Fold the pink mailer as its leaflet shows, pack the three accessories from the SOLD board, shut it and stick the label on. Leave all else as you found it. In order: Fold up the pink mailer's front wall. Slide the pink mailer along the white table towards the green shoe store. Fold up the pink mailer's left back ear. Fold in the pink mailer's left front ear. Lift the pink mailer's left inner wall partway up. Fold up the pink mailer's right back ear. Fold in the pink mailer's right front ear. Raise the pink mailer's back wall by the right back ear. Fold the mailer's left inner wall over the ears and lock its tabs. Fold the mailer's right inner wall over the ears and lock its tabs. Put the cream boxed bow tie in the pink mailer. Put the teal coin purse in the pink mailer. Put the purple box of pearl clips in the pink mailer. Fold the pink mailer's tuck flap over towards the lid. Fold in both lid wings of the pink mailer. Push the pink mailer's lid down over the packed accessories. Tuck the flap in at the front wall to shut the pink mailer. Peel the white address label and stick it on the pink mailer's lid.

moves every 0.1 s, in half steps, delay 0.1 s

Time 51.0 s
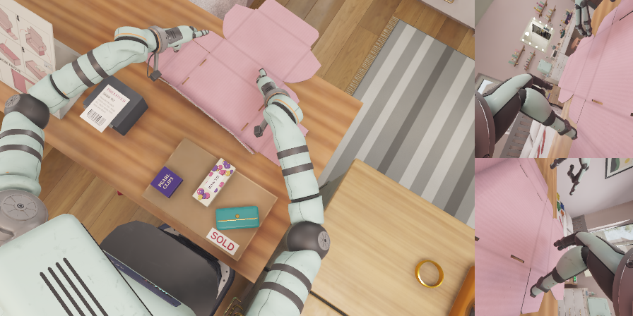C576 R527732355528591530458484589080t513490603i518589604m503590605e541701250 L471724392517589543413534464061t513510603i513411604m505464562e383700323

R549482504514532497500 L521508571518496510500
R549480504514530497500 L515508550512496507500
R548480506514530497500 L510504526507498505500
R544484504514530497500 L505502509
R538486503512526499500
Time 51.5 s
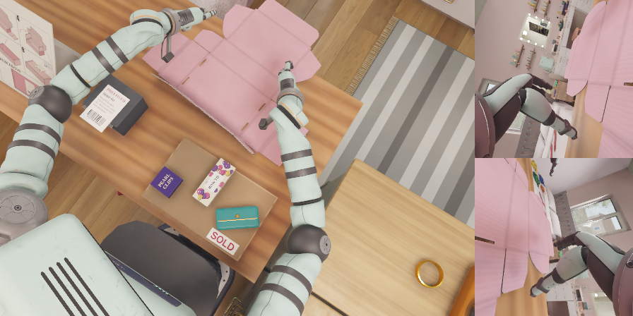C576 R541728357538587532485472595080t513490603i518589604m503590605e540703249 L474725405511585551412532465060t513510603i513411604m505464562e394697326

R527488503509518500500 L502498496
R515492500505512498500
R508496497503506499500
hold
hold
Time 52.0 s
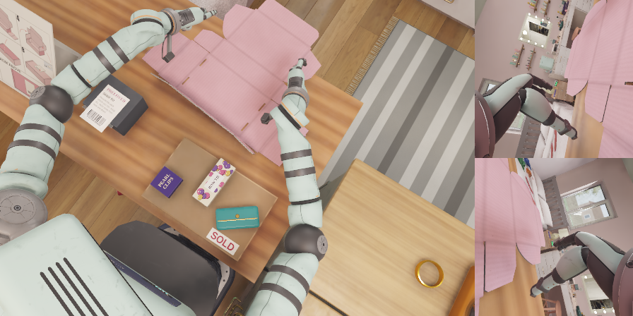C576 R545726358542585531494468595080t513490603i518589604m503590605e539704249 L474726405511585551412532465060t513510603i513411604m505464562e394697326

hold
hold
hold
R501494494 L499496493
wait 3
R497510492501490513500 L508520508502496496500
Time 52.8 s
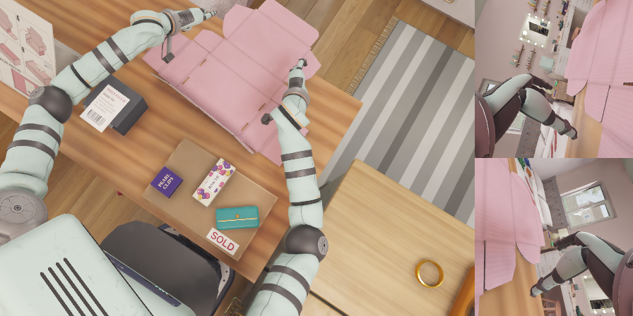C576 R546726358542585531494468595080t513490603i518589604m503590605e540704249 L474725404511585551412532465060t513510603i513411604m505464562e394698326

R494522489500480526500 L514540519506492492500
R495526487501478529500 L515544522506490492500
R496528485501478529500 L512542518503492493500
R494528484500478530500 L506534507
R493526486501478529500 L501522498503498499500
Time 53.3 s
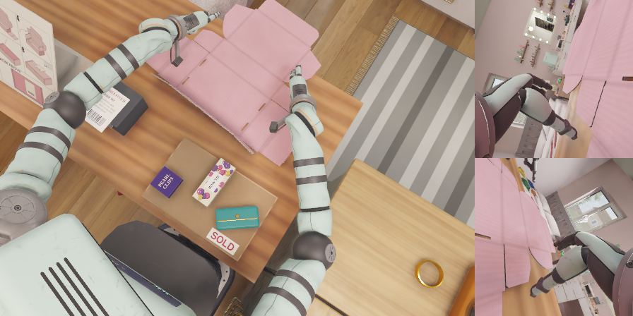C576 R543732356519591536486466593080t513490603i518588604m503590605e544705245 L477736409513583554417539461060t513510603i513411604m505464562e401702324

R496524489501486518500
R496522494500494509500 L498500495
R497514497
Lt502501500
hold
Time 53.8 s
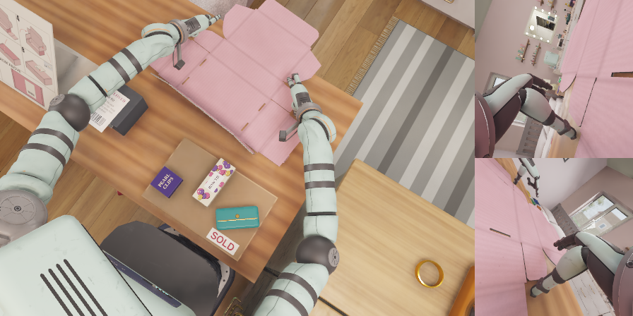C576 R542739354501593538481463591080t513490603i518588604m503590605e546705243 L477739409513583555417539460060t511510603i513411604m505464562e402703323

hold
R508500486 L509500480496504498500t503502500
R518500473500498500500t500499500 L519500462493510497500
R523500467 L525498454493512497500
R526500466500498500500 L525498454492512499500t506501500
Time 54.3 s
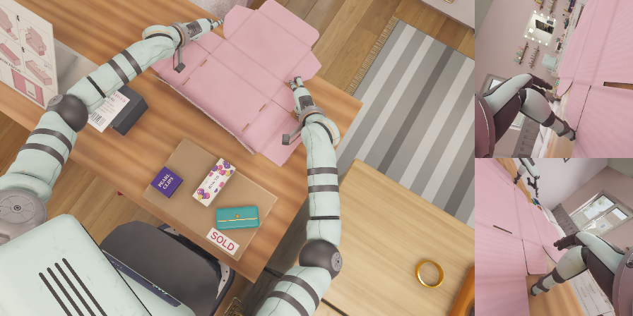C576 R545739350500593537481463591080t513490604i518588604m503590605e549706240 L480739403517584551415539464061t510511603i513411604m505464562e400704323

R528498466501496498500 L525498454490512498500t506501500
R527498468t499498499 L525498454491512496500t506500500
R525498467502498501500 L524498456491512496500
R525498467500496500500 L524498456491512496500t506500500
R524498469500496500500t500499500 L525500454491512496500
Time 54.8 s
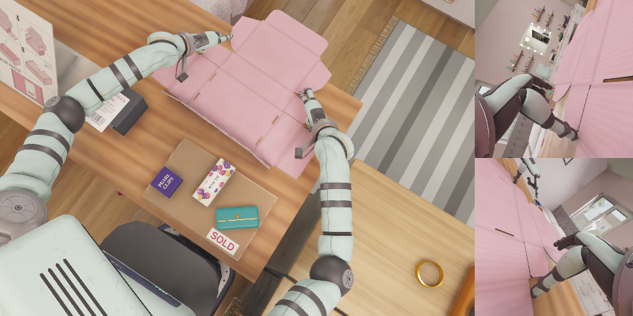C576 R552739341500593538478463590080t512489603i518588604m503590605e554707231 L487739392523588542412537470062t512511603i513411604m505464562e399704323

R524498469 L525500454490512498500t506499501
R525498467500498500500 L525500454490512498500
R523498468500496500500 L524498456491512496500
R524498469 L524500456491512496500t505498500
R524498469500496500500 L524500456491512496500t504498500
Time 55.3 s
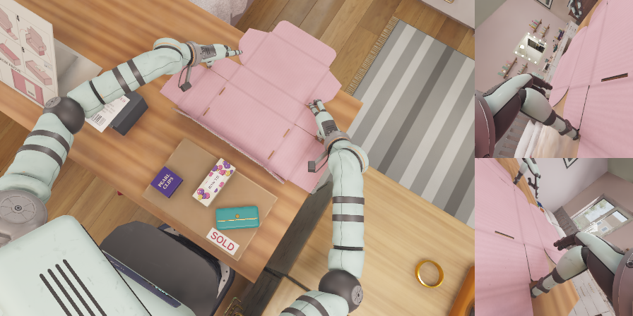C576 R559739333499593538475463590080t513489603i518588604m503590605e559707224 L494739380529591531410537477062t513512603i513411604m505464562e399705322

R524498469 L525500454491512496500
R524498469500498500500 L524500456491512496500t506498500
R524498469502498501500 L524500456491512496500t504498500
R524498469502496501500 L524498456491512496500t505498500
R522498470 L525498454491512496500t502498500
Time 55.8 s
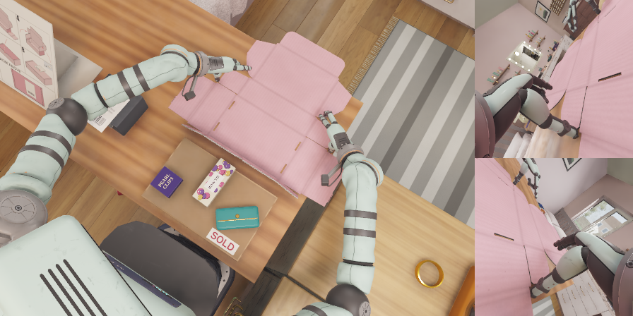C576 R566739325497592538473463589080t513489603i518588604m503590605e562707217 L500739369534592520408537484060t516510602i513411604m505464562e400706322

R521498472500498500500 L523498458491510496500t503499500
R512498481 L514498473495506498500t500499500
R505494493t501501500 L504494491t500499500
R503474499498498499500 L497478503500502500500t502499500
R502456501497496497500 L493462510501506503500t501499500
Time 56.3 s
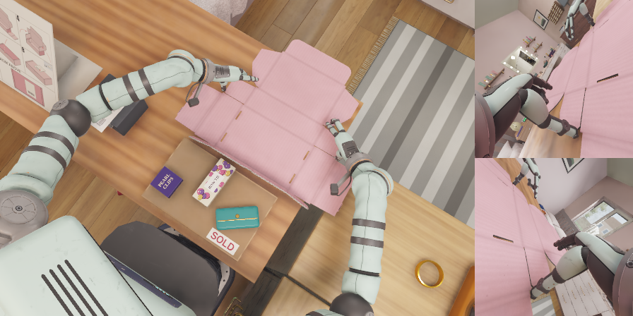C576 R569738321497593538472463588080t513488603i518588604m503590605e563707213 L504738363536592514408537488060t515510602i513411604m505464562e402706321

R483462495495488491500 L493466510504516506500t498500501
R463476486491480485500 L495476507507524510500t497501501
R453486482489476484500 L495484502508526512500t497501501
R451490483489474484500 L495490502508528512500t499501500
R451490483490474483500 L496492500509528510500
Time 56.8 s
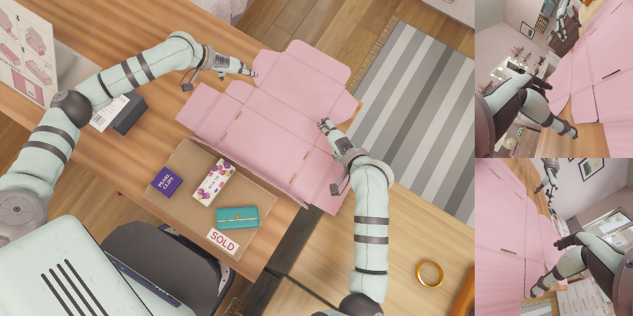C576 R561731318503595530452475584080t513489603i518588604m503590605e566701214 L502732366530595513405529510060t513510603i513411604m505464562e406699325

R449490482488476482500 L494492499509528510500
R449490482488476484500 L493492501510528513500
R451488483489476484500 L496492500508526512500
R454490484489478484500 L496494498506516507500
R461492485490480487500
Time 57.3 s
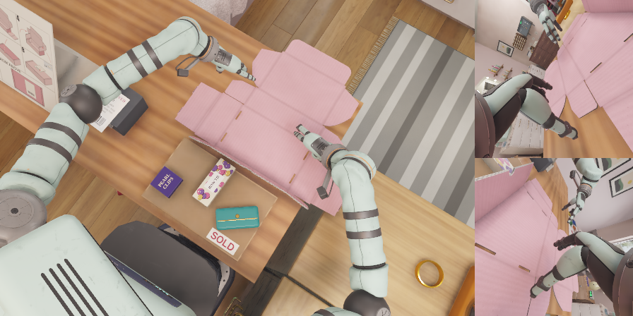C576 R548729314513597522431493572080t513489603i518588604m503590605e568696217 L501731366524596514408518534061t513511603i513411604m505464562e412695326

R472494490495486491500
R484494493498492495500
hold
hold
R498498499
hold
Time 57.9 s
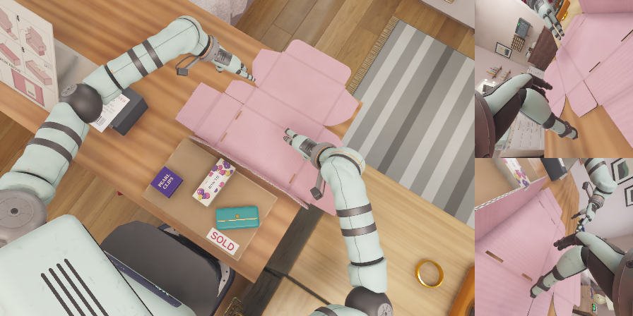C576 R544729312516597520426498567080t513489603i518588604m503590605e568695218 L501731366524596514408518534061t513511603i513411604m505464562e412695326

hold
hold
L496498498
R498496499
hold
L498496499
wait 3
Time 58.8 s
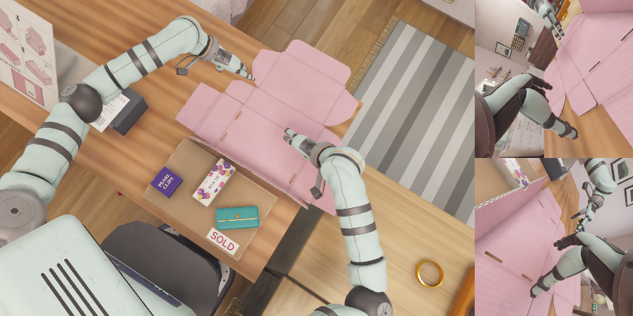C576 R544729312516597520426498567080t513489603i518588604m503590605e568695218 L501731366524596514408518534061t513511603i513411604m505464562e412695326

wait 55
R500540496498498499500 L495528491500498500500t499491501i499509501
R500576491498496499500 L494554484500496500500t499487497i499515493
R500564491 L495538487t500484491i500516490
R500534496 L496510494t500487490i500510491
R499520497 Lt500492499i500504501m500500499
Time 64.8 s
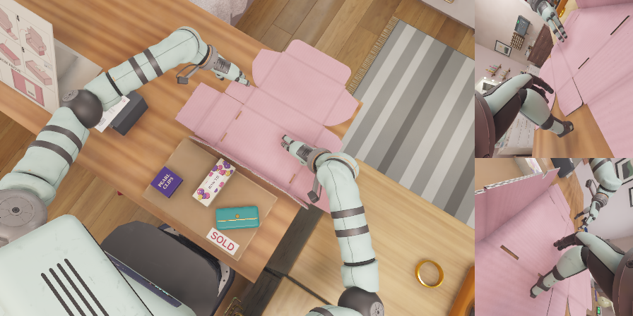C576 R544741311516597520425499566080t513489603i518588604m503590605e566701217 L500739364524596514407518532041t513498601i513427599m505464562e411699324

R497516497 Lt500500498i500499498m500500501
R499512497500500500500 Lt500499495i500501495m500500501
R498512499m501499500 L500498500t500495497i501505498m500499500
Rt501501501 Lt500501498i500499498m500499500
Rm502499500 Lt500499498i500499499
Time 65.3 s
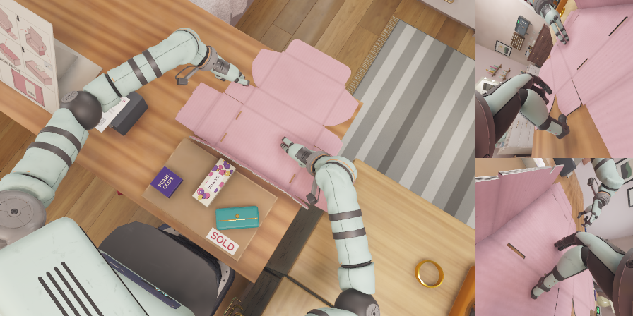C576 R544743311515597521425498566080t512488602i517589604m502590605e565703217 L500739364524596514407518532030t513490593i513432594m505463562e411699324

Rt502502501 Lt500494498i500505498m500500499
Rt503503501i502501500 Lt500500498i500500498m500501500
Rm502499501 Lt500497499i500503499
Rt503504501i503501500 Lt500502499i500498499m500500501
Rt503505502 L501498503t500502500i500498500
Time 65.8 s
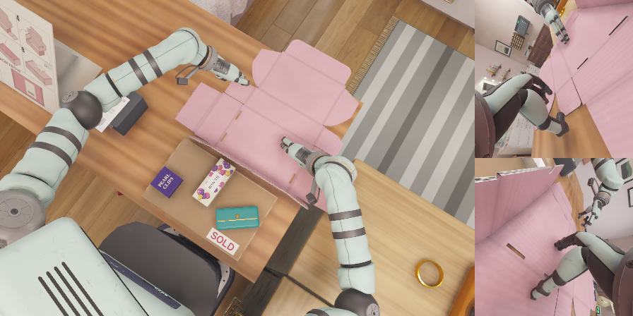C576 R544743311515597521425498566080t511487602i517589604m503590605e565703217 L500739364524596514407518532027t513488591i513433592m505464562e411699324

Lt500503500
Rt504506502
hold
hold
Rt504506502 Le500492504
Rt504507502m501498501 Le498480510
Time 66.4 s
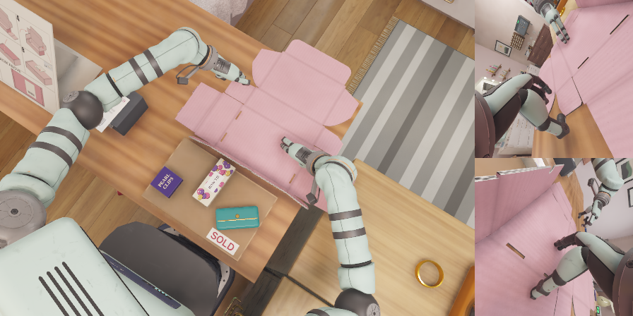C576 R544743311516597521425498566080t512488602i518589604m504590605e565702217 L500739365524596514407518532031t513491591i513431592m505463563e411698325

Le497474512
Le498478510
R498512499t504508503
hold
hold
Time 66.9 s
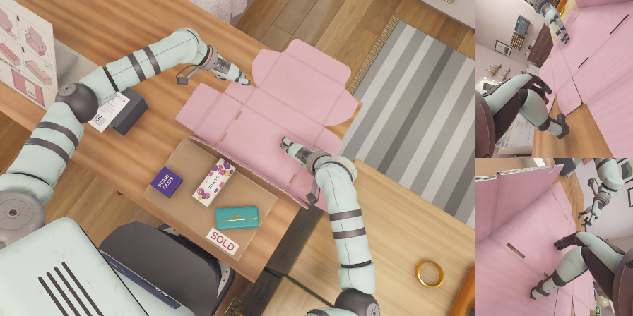C576 R544743311516597521425498566080t512488603i518589604m504590605e565702217 L500739365524596515407518532031t513491591i513431592m505463563e410694326

Rt505508503m501497501
Ri502500500
L500502500
R498518499t504508502 L503516499
R498522499 L503528497
Rt505509503 L503526497
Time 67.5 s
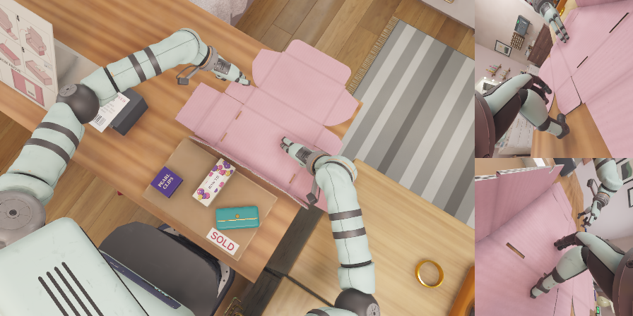C576 R544743311516597521425498566080t512488603i518589604m504590605e565703217 L501741364524596514407518532031t513491591i513431592m505463563e411696326

Rm501497501 L505520498
Rt506510503 L513510495
R500522500 L517502492
Ri503499500
Rt506510503 L504500500497500497500
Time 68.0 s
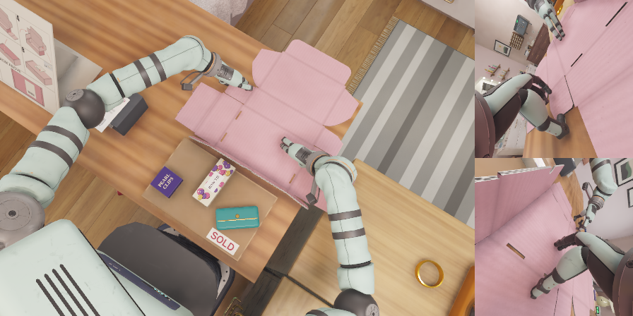C576 R544743311516596521425498566080t512488603i517589604m503590605e565703217 L503745363524596515407518532031t512491591i513431592m505463563e414697325

Rt506511503 L503498499494500484500
L500494500489500471500
L500492500487500464500
L500488500489500465500t501498499
Rt506512504 L505476498493500477500
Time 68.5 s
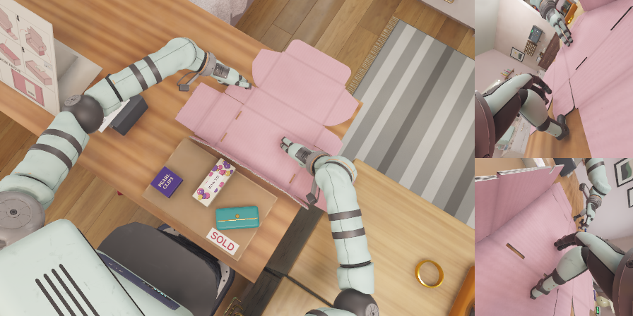C576 R544743311516596521425498566080t512488603i518589604m503590605e565703217 L503743363543590507413539530033t512492591i513431592m505463563e410704322

L511464496497500488500
Rt506513504i503498501 L517458490497500492500
Ri503496501 L524460484t502497499e499486508
Rt506513504i503495502 L530462482
Ri503493502 L537468479500500500500t502497499
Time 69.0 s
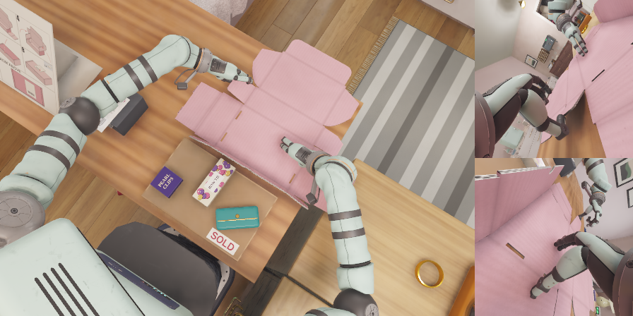C576 R544743311515596521425497566080t513488603i518589604m503589605e565703217 L505734362551586505417548529032t512491591i513431592m505463563e409703323

Ri503492502 L545480476501500503500
Ri502491502 L551494472501500507500t503499500
Rt506514504i502490503m501499501 L549502473502500510500t502501500
Ri502488503 L547508473504500511500
Ri502487503 L546514474503500508500
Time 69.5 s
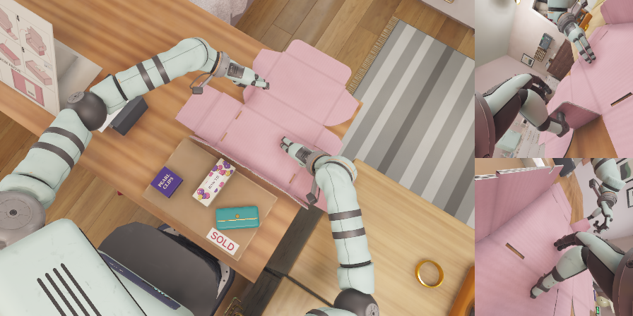C576 R544743311515597521425497566080t513489603i518589604m504589605e565703217 L516730355546588506415543530029t514489590i513431592m505463563e415699324

Ri502486503m501499500 L546520474502500505500t500501500
Ri502485503 L544526475502500505500t499501500
Rt506514503 L536534478t499501500
L526540485t499501500
Rt506514503 L517538490t499501500
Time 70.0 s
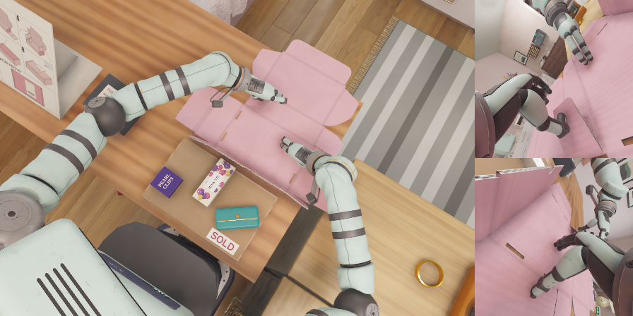C576 R544743311515597521425497566080t513488603i518588604m504589605e565703217 L528738348541591508412537531030t513490591i513431592m505463563e428700319

L509524495t499501500
L499502502500498500500
Rm500501500 L480470515500496500500e466486522
Rt507515504 L456440531500492500500e438470541
L433442543500488504500t501501500
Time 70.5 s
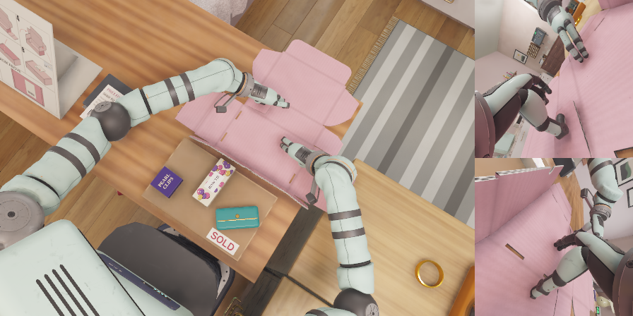C576 R544743311515597521425497566080t513488603i518588604m504589605e565703217 L526737349541591510411537528031t512491591i513431592m505463563e422697322

Rt507516504 L421458540500484511500
L420466509495478511500t501500500
L421466470489474506500t500499500
Rm499501500 L424472445486470503500
L428480431484470502500
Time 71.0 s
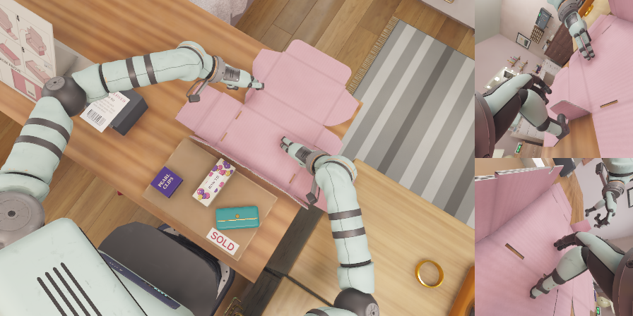C576 R544743311515597521425497566080t513488603i518588604m504589605e565703217 L505726351532594513405531508031t513491591i513431592m505463563e396686330

Rt506517504 L433490423487470501500e420500489
L437498420489470500500
L439500419490470498500
L441500420492470499500
Rt507517504 L444500428494472499500
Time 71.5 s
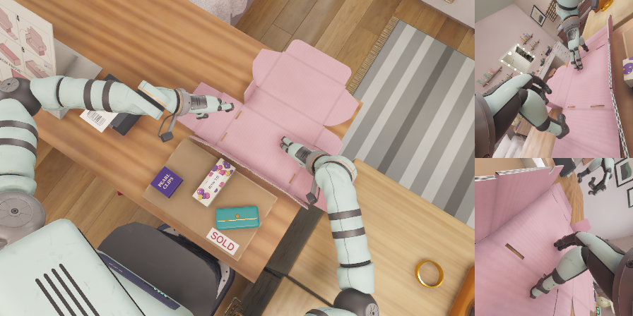C576 R544743311515597521425497566080t513488603i517588604m503590605e564703217 L486724329530595512408532477031t513490591i513431592m505463563e377692324

L453500438494476499500
Rt507518504 L470500459496484498500
L485498478498492499500
L496498494
hold
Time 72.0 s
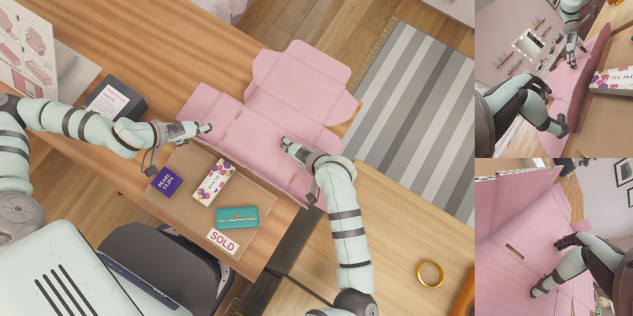C576 R544743311515597521425498566080t513489603i517588604m503590605e564703217 L476724317529595513413532462031t513490591i513431592m505463563e372696321

hold
Rt507518504i503486503
Rt507519504
hold
L502502501
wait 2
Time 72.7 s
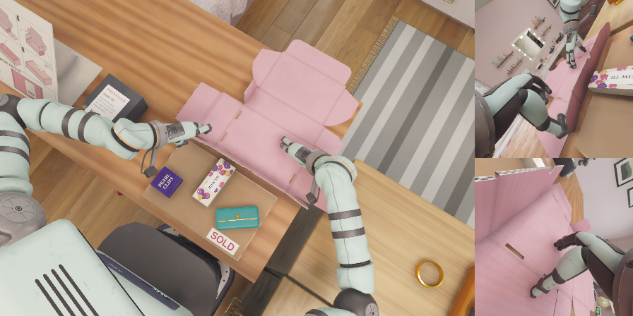C576 R544743311515597521425498566080t513489603i517588604m503590605e564703217 L476724317529595513413532462031t513490591i513431592m505463563e372697320

L504506502
R501524498 L513542510
R501526498t507519504 L522576520
L525564533
L529534543
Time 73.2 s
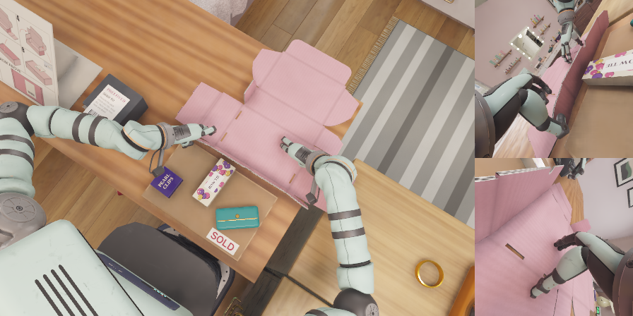C576 R544743311515597521425498566080t512489603i517588604m503590605e564703217 L480736321529595513413531462031t513490591i513431592m505463563e374703318

Rt507520505 L536510547499500502500
L542494544498500504500
Ri504485504 L550488535497500507500
Rt508520504i504485503 L558490523494500513500
L562498508491500520500t499500500
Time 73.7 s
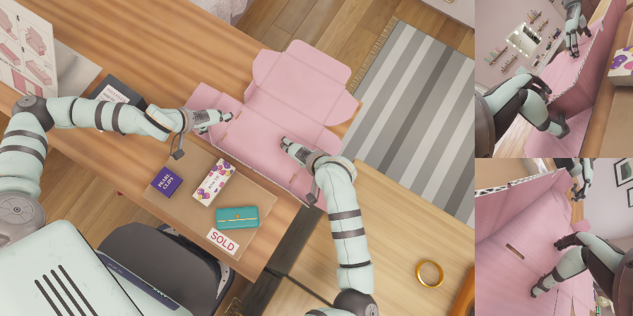C576 R544743311515597521425498566080t512490603i517588604m503590605e564703217 L492737331523597510411525461031t513491591i513431592m505463563e388700323

L563504495489500526500
L557508479487500529500
L550512465486500531500
L537516460486500531500
L526518457488498527500
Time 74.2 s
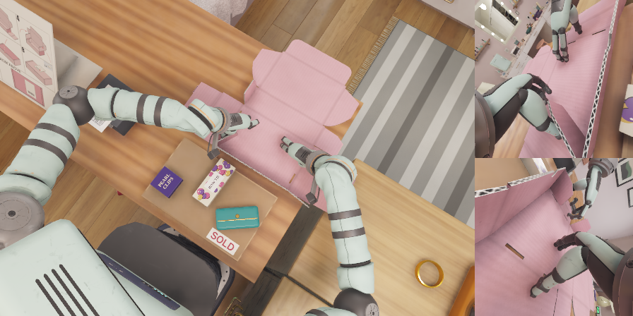C576 R544743311515597521425498566080t513489603i518588604m503590605e564702217 L505740324495600498408495460031t512491591i513431592m505463563e413695326

L516518459490498524500
L507516464492500518500t502500499
L503508479495500511500
L499500497499500502500
L491480526506500487500
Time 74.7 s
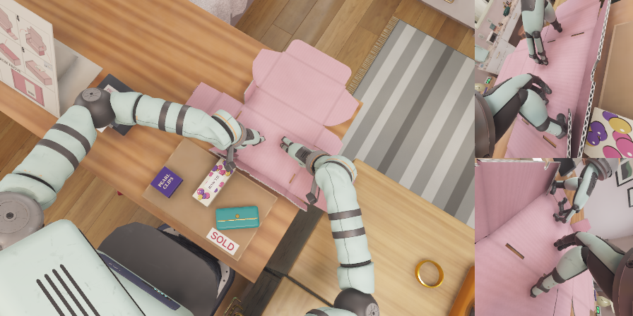C576 R544743311516597521425498566080t513490603i518589604m503590605e564702217 L507743316481598493410480460030t513490591i513431592m505463563e421694324

L479464552511500474500
Rt507519504 L469460556514500469500
L463462549514500467500t500501500
L452466540514502467500
L444468532513504471500
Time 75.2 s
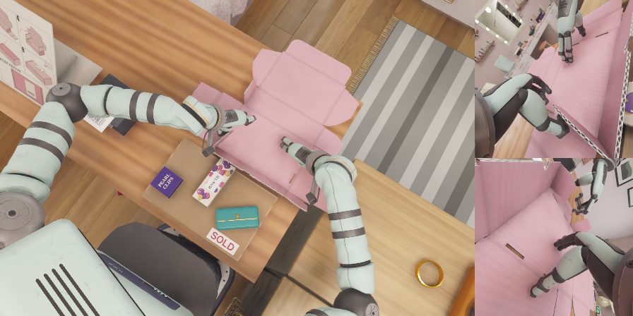C576 R544743311515597521425498566080t513490603i518589604m503590605e564702217 L500734328507600503409507460031t513490591i513431592m505463563e405694327

L449470532508514477500e413484499
L458474536505526485500e429464504
L465484535501532492500
L470494533499534497500
Rt507519504 L475500533497534501500
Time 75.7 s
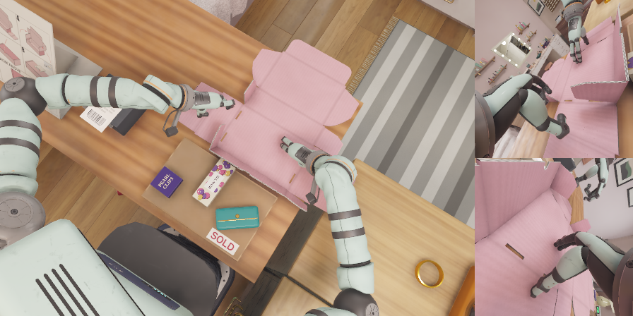C576 R544743311515597521425498566080t513489603i518588604m503590605e565703217 L488728338524597504404524483031t513491591i513431592m505463563e382686328

L476506531498534504500
Rt507518504 L476510529498534504500
L477510527498534505500
L477510527498536505500
L477510527498536504500
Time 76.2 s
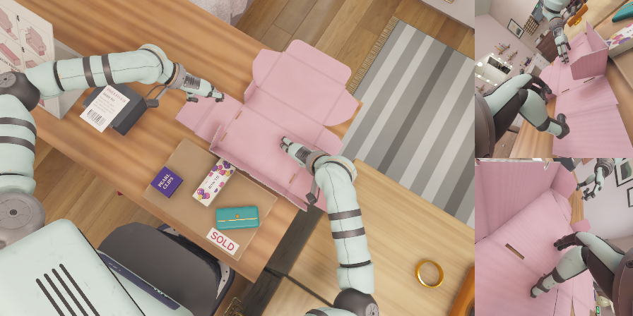C576 R544743311515597521425498566080t513489603i518588604m503590605e565703217 L481730346521598496403521511031t513491591i513431592m505463563e382684328

L476512524497534503500
L477516523498532505500
L478530521498530504500
L482540516499526502500
Rt507517504 L486532511499516502500
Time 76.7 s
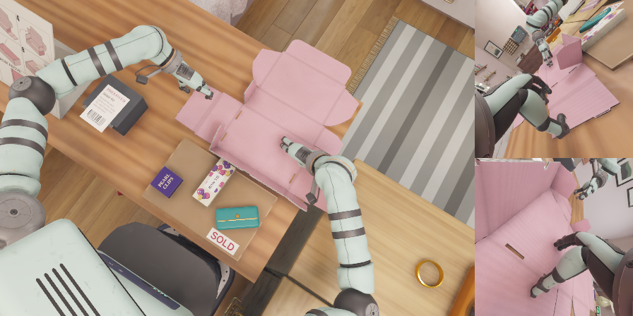C576 R544743311515597521425498566080t513489603i518588604m503590605e565703217 L474736352516598488410519540031t513491591i513431592m505463563e388689328

L493518506499508502500
hold
Rt507517503
hold
hold
